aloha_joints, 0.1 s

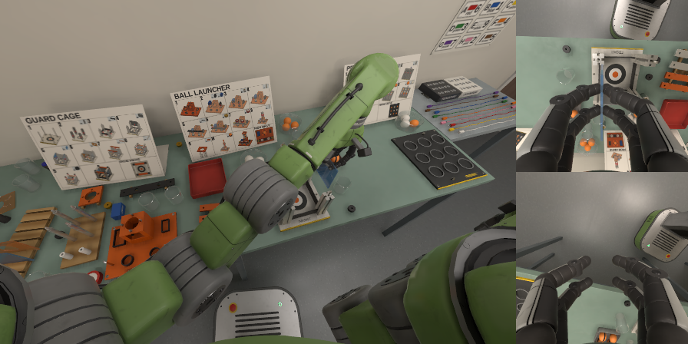R joints 70 -7 97 26 113 156 -75, 228 -614 190, 0 0 -100, -47 88 0, 29, tips 19 -23 146, 18 23 147, -18 23 147, -18 -23 147. L joints -49 49 51 13 62 -151 34, 458 -246 266, 0 1 -100, -21 98 1, 0, tips 19 6 146, 18 -7 146, -18 -7 146, -18 7 145. Torso joints 709. Base. Camera 105 -10 725, 58 -4 -81, -6 -100 0
[-0.863, 0.862, 0.888, 0.230, 1.088, -2.631, 0.593, 0.00, 0.019, 0.006, 0.146, 0.018, -0.007, 0.146, -0.018, -0.007, 0.146, -0.018, 0.007, 0.145, 1.230, -0.122, 1.692, 0.450, 1.978, 2.717, -1.311, 0.23, 0.019, -0.023, 0.146, 0.018, 0.023, 0.147, -0.018, 0.023, 0.147, -0.018, -0.023, 0.147, 0.709, 0.000, 0.000, 0.000]

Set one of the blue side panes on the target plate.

[-0.863, 0.812, 0.872, 0.286, 1.055, -2.592, 0.561, 0.00, 0.018, -0.018, 0.132, 0.018, 0.026, 0.124, -0.018, 0.025, 0.125, -0.018, -0.023, 0.126, 1.230, -0.119, 1.690, 0.448, 1.979, 2.716, -1.311, 0.23, 0.018, -0.023, 0.147, 0.018, 0.023, 0.147, -0.018, 0.023, 0.146, -0.018, -0.023, 0.147, 0.709, 0.000, 0.000, 0.000]
